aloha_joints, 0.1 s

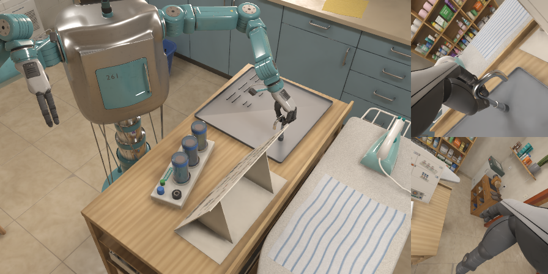R joints 106 52 -51 108 81 -112 49, 442 -273 443, 0 0 -100, 100 0 0, 96, tips 15 -12 123, 21 106 124, 4 106 125. L joints 77 81 -84 100 52 -58 57, 487 511 114, -3 6 -100, -90 -43 0, 2, tips 15 -37 124, 24 -54 125, 7 -54 125. Torso joints 364. Base. Camera 1342 -221 1142, -63 29 -72, 43 90 0
[1.348, 1.408, -1.465, 1.753, 0.899, -1.020, 0.996, 0.02, 0.015, -0.037, 0.124, 0.024, -0.054, 0.125, 0.007, -0.054, 0.125, 1.856, 0.912, -0.883, 1.892, 1.406, -1.955, 0.853, 1.00, 0.015, -0.012, 0.123, 0.021, 0.106, 0.124, 0.004, 0.106, 0.125, 0.364, 0.000, 0.000, 0.000]

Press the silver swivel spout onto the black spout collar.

[1.380, 1.417, -1.433, 1.770, 0.934, -1.075, 0.962, 0.00, 0.016, -0.046, 0.121, 0.023, -0.049, 0.123, 0.006, -0.049, 0.123, 1.856, 0.912, -0.883, 1.893, 1.406, -1.955, 0.853, 1.00, 0.015, -0.012, 0.123, 0.021, 0.106, 0.124, 0.004, 0.106, 0.125, 0.364, 0.000, 0.000, 0.000]
